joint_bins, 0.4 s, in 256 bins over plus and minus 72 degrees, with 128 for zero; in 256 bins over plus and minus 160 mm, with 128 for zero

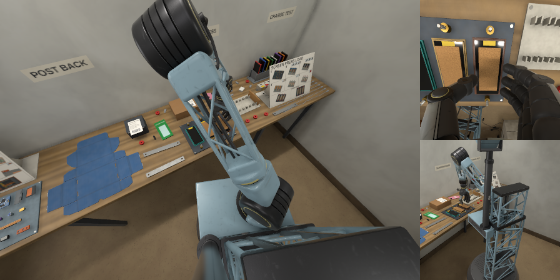R joints -45 39 -51 120 45 40 35, 615 35 81, 2 -4 -100, 35 -94 4, 50, tips 0 -38 176, 30 35 179, 0 35 178, -30 35 178. Torso joints 489. Base. Camera 8 194 805, 52 -7 -85, -14 -99 0

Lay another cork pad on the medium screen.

133 131 135 128 133 123 123 75 128 130 128 128 127 128 128 127 128 128 127 128 128 128 128 128
